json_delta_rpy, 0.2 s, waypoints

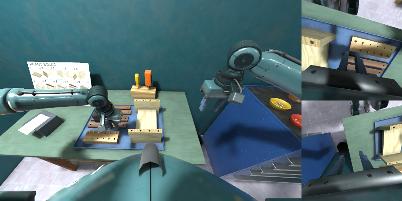R 377 -237 250, 1 0 -100, -1 100 0, 46. L 373 183 110, 1 -1 -100, 3 100 -1, 20. Base. Head 0 45. Camera 110 0 560, 71 0 -71, 0 -100 0

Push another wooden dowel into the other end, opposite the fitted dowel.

{"right": {"position": {"x": 0.0, "y": -0.3, "z": -0.7}}, "left": {"position": {"x": 0.0, "y": 7.0, "z": -25.0}, "rotation": {"roll": 0.2, "pitch": 0.0, "yaw": 0.0}}}
